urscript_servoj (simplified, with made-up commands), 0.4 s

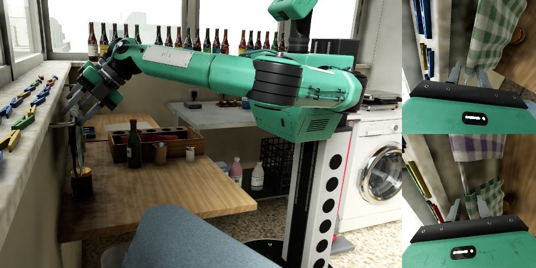R joints 97 24 -88 82 -124 75 -25, 805 -103 264, 70 -4 -71, -71 4 -71, 37. L joints 98 25 -90 80 60 -68 -32, 817 102 264, 70 -5 -71, -71 3 -70, 36. Torso joints 591. Camera 828 925 450, -38 -88 -28, -92 39 3
right: servoj([1.6967, 0.4206, -1.5300, 1.4231, -2.1718, 1.3063, -0.4394])
right: rq_move(170)
left: servoj([1.7175, 0.4384, -1.5681, 1.3919, 1.0503, -1.1806, -0.5598])
left: rq_move(172)
set_torso([0.591])

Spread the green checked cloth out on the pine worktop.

right: servoj([1.6899, 0.4143, -1.5323, 1.4079, -2.1772, 1.2951, -0.4431])
left: servoj([1.7091, 0.4326, -1.5699, 1.3793, 1.0398, -1.1681, -0.5603])
